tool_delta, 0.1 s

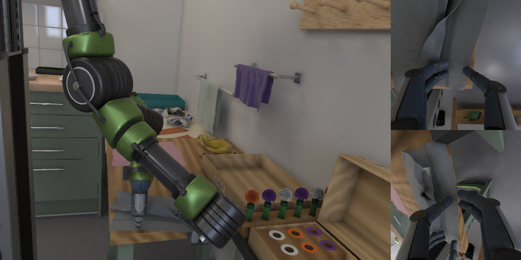R 44 448 662, -9 83 54, 14 55 -82, 9, tips 0 -14 145, 12 12 147, -12 12 147. L -97 432 676, -1 100 3, 16 3 -99, 26, tips 0 22 146, 12 -21 146, -12 -21 147. Camera 455, 3 28 96, 99 -10 0

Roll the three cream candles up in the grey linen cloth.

R500496498497500500495t500504499i500496499m500497499 L500500500t500500500i500500500m500501500
